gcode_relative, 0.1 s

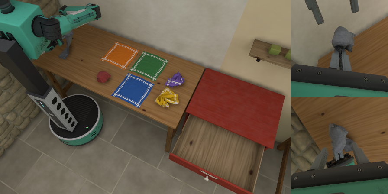R 518 75 1050, 0 24 -97, -34 -91 -22, 62. L 505 118 973, 95 -30 -11, -30 -71 -64, 4. Base. Camera -707 -1181 2385, 48 20 -85, 33 -94 -4

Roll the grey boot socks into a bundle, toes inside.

T1 G91 G1 X-3.3 Y-3.8 Z0.9 A2.6 B-0.2 C-0.2 S65.8
T2 G91 G1 X0.0 Y0.0 Z0.0 A0.0 B0.0 C0.0 S0.0
